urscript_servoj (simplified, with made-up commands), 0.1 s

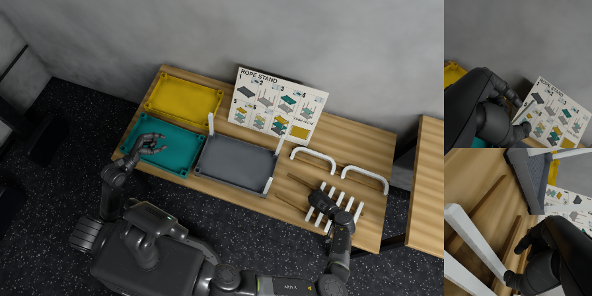R joints 65 75 -78 70 -34 42 46, 545 -502 70, 59 -11 -80, 19 98 0, 16, tips 15 25 124, 15 69 125, 7 43 74, -10 40 66, -21 39 59. L joints 12 13 10 143 36 -61 68, 473 171 319, 53 -82 -22, -85 -51 -13, 13, tips 15 -27 124, 15 -66 126, 6 -44 75, -10 -40 66, -22 -39 60. Torso joints 167. Base. Camera 53 -228 1437, 39 14 -91, 33 -94 0
right: servoj([1.1303, 1.3118, -1.3536, 1.2225, -0.5935, 0.7290, 0.8042])
right: rq_move(214)
right: set_thumb([0.015, 0.025, 0.124])
right: set_index([0.015, 0.069, 0.125])
right: set_middle([0.007, 0.043, 0.074])
right: set_ring([-0.010, 0.040, 0.066])
right: set_little([-0.021, 0.039, 0.059])
left: servoj([0.2087, 0.2293, 0.1721, 2.4936, 0.6331, -1.0576, 1.1878])
left: rq_move(221)
left: set_thumb([0.015, -0.027, 0.124])
left: set_index([0.015, -0.066, 0.126])
left: set_middle([0.006, -0.044, 0.075])
left: set_ring([-0.010, -0.040, 0.066])
left: set_little([-0.022, -0.039, 0.060])
set_torso([0.167])
set_base([0.000, 0.000, 0.0000])

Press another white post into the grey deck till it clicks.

right: servoj([1.0881, 1.2830, -1.3440, 1.1853, -0.5575, 0.7196, 0.7497])
right: rq_move(215)
right: set_middle([0.007, 0.044, 0.073])
left: rq_move(220)
left: set_index([0.014, -0.066, 0.125])
left: set_ring([-0.009, -0.040, 0.066])
left: set_little([-0.021, -0.039, 0.060])
set_base([0.000, 0.000, 0.0001])
